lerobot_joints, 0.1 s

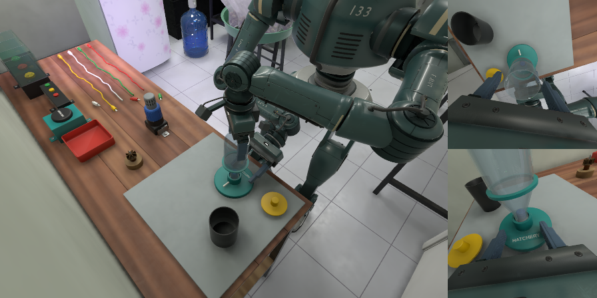R joints 30 13 -86 103 -35 -93 -91, 418 5 34, 91 -8 -41, -9 -100 0, 70. L joints 86 13 -83 89 -94 96 41, 452 -2 193, 0 0 -100, -55 -83 0, 84. Torso joints 394. Base. Camera 779 278 683, -45 -45 -77, -71 70 1
{"right_j1.pos": 30.0, "right_j2.pos": 12.9, "right_j3.pos": -86.4, "right_j4.pos": 103.4, "right_j5.pos": -35.3, "right_j6.pos": -92.9, "right_j7.pos": -91.2, "right_grip.pos": 63, "left_j1.pos": 86.3, "left_j2.pos": 13.4, "left_j3.pos": -83.2, "left_j4.pos": 88.5, "left_j5.pos": -93.5, "left_j6.pos": 95.8, "left_j7.pos": 41.2, "left_grip.pos": 76, "t1.pos": 393.5, "forward.pos": 0.0, "left.pos": 0.0, "turn_left.pos": 0.0}

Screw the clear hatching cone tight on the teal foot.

{"right_j1.pos": 29.7, "right_j2.pos": 13.0, "right_j3.pos": -86.2, "right_j4.pos": 102.7, "right_j5.pos": -33.8, "right_j6.pos": -92.4, "right_j7.pos": -91.4, "right_grip.pos": 63, "left_j1.pos": 85.9, "left_j2.pos": 13.0, "left_j3.pos": -82.8, "left_j4.pos": 87.6, "left_j5.pos": -93.8, "left_j6.pos": 96.4, "left_j7.pos": 69.7, "left_grip.pos": 76, "t1.pos": 392.8, "forward.pos": -0.2, "left.pos": -0.2, "turn_left.pos": 0.0}
